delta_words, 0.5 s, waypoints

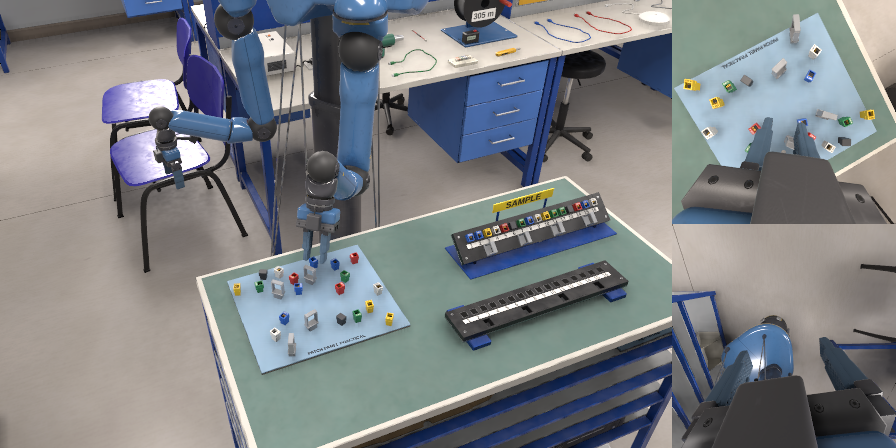R -572 1155 1724, 0 100 0, -53 0 85, 94. L -77 1006 1142, -11 92 -37, -96 0 29, 31. Base. Camera 1148, -2 62 78, 100 3 0

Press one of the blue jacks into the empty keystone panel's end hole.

R right 0 L left 20 down 13 near 26 tipnear 7 ccw 15 tipleft 11 B500500500
